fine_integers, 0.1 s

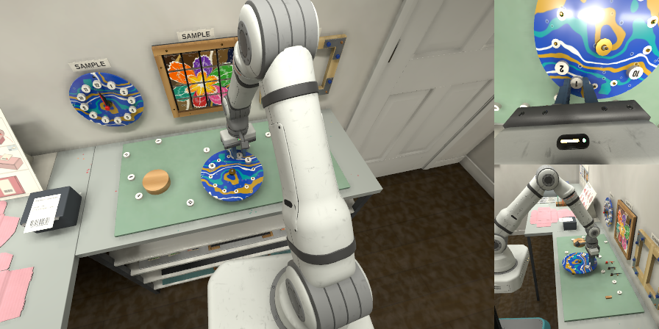R 557 104 59, 0 -1 -100, -24 97 -1, 23. Base. Head -7 53. Camera -3 141 748, 59 -7 -80, -12 -99 0
55722,10418,5930,-3860,31172,-132,2270,0,0,0,-1185,9298

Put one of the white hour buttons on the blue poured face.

55730,10420,5975,-3982,31159,-132,3770,2,0,-1,-1174,9293
